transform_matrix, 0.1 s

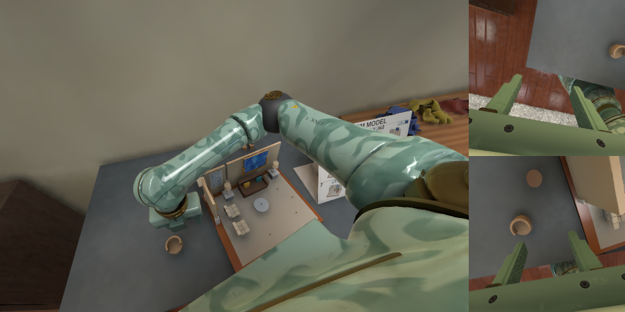R 326 -6 166, 2 -1 -100, -23 -97 1, 60. L 336 330 320, 0 1 -100, -21 -98 -1, 70. Base. Head -30 49. Camera 109 -39 650, 57 -33 -75, -50 -86 0
right matrix: 0.974 -0.227 0.021 0.326 -0.227 -0.974 -0.010 -0.006 0.023 0.005 -1.000 0.166; gripper: 0.060
left matrix: 0.978 -0.207 0.001 0.336 -0.207 -0.978 0.005 0.330 0.000 -0.005 -1.000 0.320; gripper: 0.070
base: 0.000 0.000 0.000
head: -0.527 0.850

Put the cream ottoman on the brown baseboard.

right matrix: 0.997 -0.070 0.040 0.354 -0.069 -0.998 -0.007 -0.006 0.040 0.004 -0.999 0.191
